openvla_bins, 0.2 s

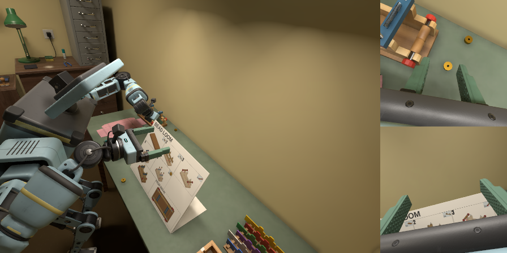R -109 44 619, 82 -17 55, 54 54 -65, 110. L -213 -38 1227, 31 37 88, 79 42 -45, 44. Base. Camera 770, 11 -83 -55

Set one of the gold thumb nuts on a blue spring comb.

128 128 128 128 128 128 255 134 143 118 134 125 119 102 128 128 128
